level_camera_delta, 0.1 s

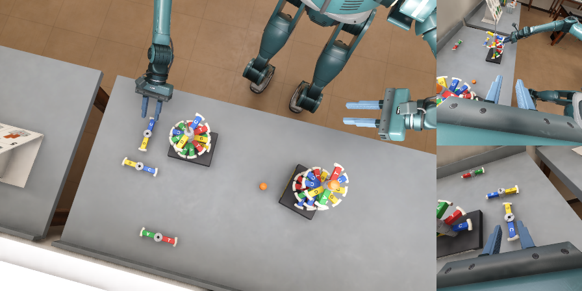R -219 1045 319, -24 62 -75, -95 0 30, 33. L 331 752 237, -79 58 21, 26 0 96, 30. Base. Camera 1110, 1 98 20, 100 -1 0

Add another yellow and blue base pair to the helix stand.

R498511495500500500497 L500500500 B500500500
